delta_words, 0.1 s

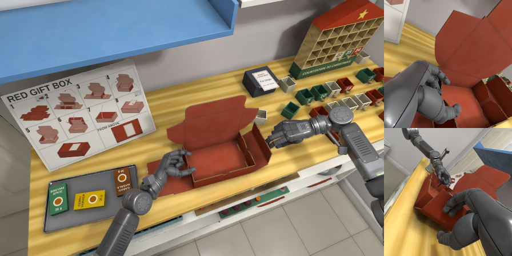R 310 712 411, -51 86 2, -85 -49 -20, 38, tips 15 20 124, 24 73 125, 6 73 125, -10 40 66, -22 39 60. L 6 728 351, 93 26 25, 26 -2 -97, 28, tips 18 -17 124, 16 -77 125, 6 -43 73, -9 -41 65, -21 -39 58. Base. Camera 795, 1 83 56, 100 -2 0

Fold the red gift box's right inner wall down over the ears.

R left 37 up 2 near 11 tipnear 1 tipleft 3 close 1t500500500i500500500m500501500r500500500l501500499 L down 6 tipnear 1 open 2t497501500i499500500m500500500r500500500l500500499 B500500500
